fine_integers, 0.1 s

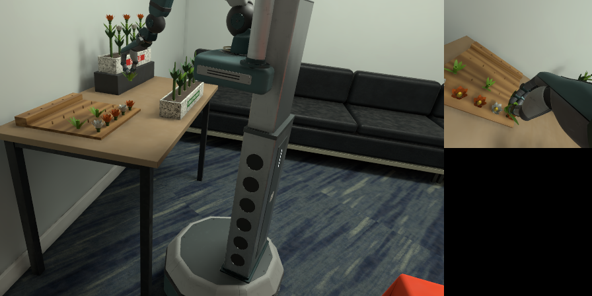R 530 21 979, 0 1 -100, 100 0 0, 4, tips 16 37 124, 24 54 125, 6 58 126. Base. Camera -341 1052 1281, 34 -84 -43, -90 -42 11
52963,2110,97888,-22164,-22257,-118,361,1626,3729,12420,2389,5366,12478,577,5814,12563,0,0,0

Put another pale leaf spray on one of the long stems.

50521,-2179,100828,-23154,-21200,-75,0,1590,4485,12230,2271,5102,12409,603,5204,12292,-9,0,1
